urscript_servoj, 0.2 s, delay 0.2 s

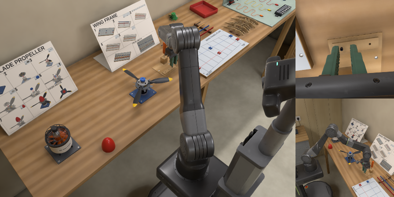R joints 33 49 61 1 70 -30, 536 -391 56, 0 1 -100, 6 100 1, 18. Torso joints 412. Base. Camera -211 548 1068, 48 -47 -75, -70 -72 0
servoj([0.5843, 0.8537, 1.0702, 0.0091, 1.2212, -0.5272])
rq_move(213)
set_torso([0.412])
set_base([0.000, 0.000, 0.0000])

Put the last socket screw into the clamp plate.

servoj([0.5936, 0.8704, 1.0517, 0.0007, 1.2242, -0.6013])
set_base([0.000, 0.000, 0.0001])
